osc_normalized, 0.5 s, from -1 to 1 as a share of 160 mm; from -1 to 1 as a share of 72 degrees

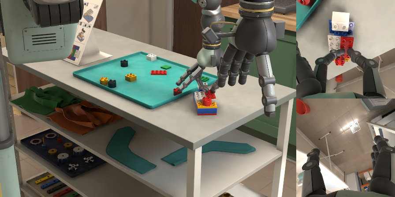R 380 -551 346, 0 0 -100, 0 100 0, 126, tips 0 -75 145, 23 74 147, 0 74 147, -23 74 147. L 593 96 70, 0 0 -100, 96 -26 0, 4, tips 0 12 145, 23 -103 128, 0 -9 144, -23 -102 130. Base. Camera -42 -1297 702, 26 88 -40, 96 -29 -1

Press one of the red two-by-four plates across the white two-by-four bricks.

[0.015, 0.000, -0.005, 0.000, 0.000, 0.000, -1.00, 0.000, 0.000, 0.000, 0.000, 0.000, 0.000, 0.000, 0.000, 0.000, 0.000, 0.000, 0.000, 0.026, -0.004, 0.072, 0.000, 0.000, 0.000, 1.00, 0.000, -0.016, 0.006, 0.000, 0.000, 0.000, 0.000, 0.028, 0.005, 0.000, 0.000, 0.000, 0.000, 0.000, 0.000]
